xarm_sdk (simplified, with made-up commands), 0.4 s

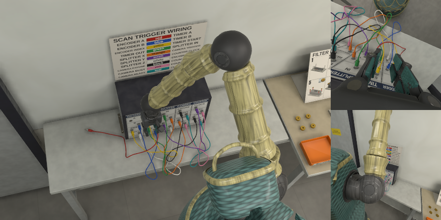R 581 -126 255, 3 -1 -100, 37 93 0, 34. Base. Camera 11 340 1729, 36 -34 -87, -65 -76 3
arm.set_servo_cartesian([581.2, -126.4, 255.1, 179.9, 1.8, 158.1])
arm.set_gripper_position(262)
base.move(0.0, 0.0, 0.0)

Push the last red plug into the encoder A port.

arm.set_servo_cartesian([652.9, -42.8, 264.6, 180.2, 1.0, 182.3])
